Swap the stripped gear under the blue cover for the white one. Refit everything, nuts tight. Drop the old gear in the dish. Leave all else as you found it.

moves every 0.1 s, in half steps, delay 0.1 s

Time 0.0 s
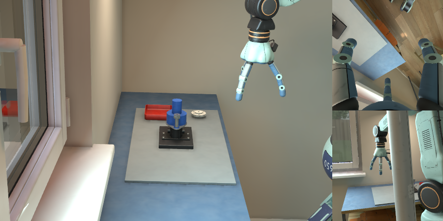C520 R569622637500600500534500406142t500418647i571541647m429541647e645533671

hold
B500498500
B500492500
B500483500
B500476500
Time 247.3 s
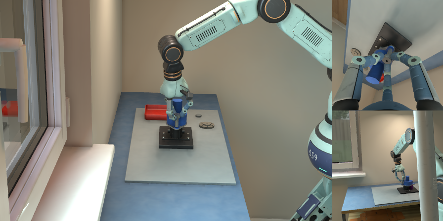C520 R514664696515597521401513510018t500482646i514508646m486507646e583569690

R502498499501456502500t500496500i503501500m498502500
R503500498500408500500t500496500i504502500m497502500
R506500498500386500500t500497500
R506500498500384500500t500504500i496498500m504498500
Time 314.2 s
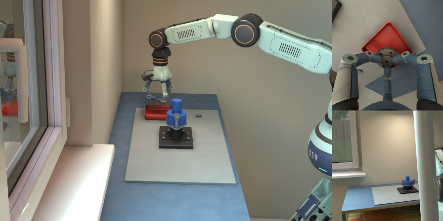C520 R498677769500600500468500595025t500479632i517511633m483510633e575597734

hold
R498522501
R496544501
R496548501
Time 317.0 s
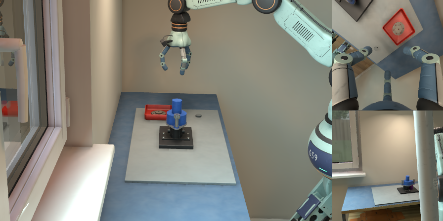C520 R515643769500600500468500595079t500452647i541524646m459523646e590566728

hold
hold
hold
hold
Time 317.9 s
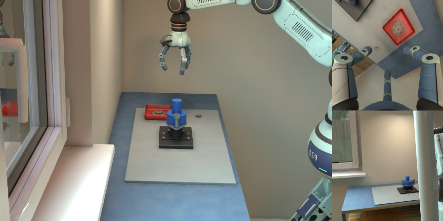C520 R515643769500600500468500595079t500452647i541524646m459523646e590567729

done
